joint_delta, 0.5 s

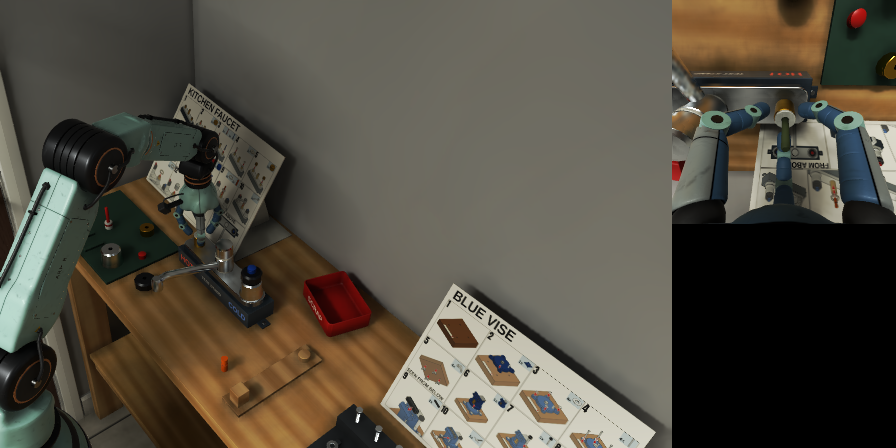R joints -20 24 89 -4 59 -36, 484 179 98, 0 -1 -100, 52 85 -1, 38, tips 0 -27 147, 23 14 147, -23 13 147. Torso joints 254. Base. Camera -189 -810 1125, 59 50 -63, 71 -70 11

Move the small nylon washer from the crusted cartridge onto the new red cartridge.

R498498501500501502484t500509500i492495500m507496500 B500500500
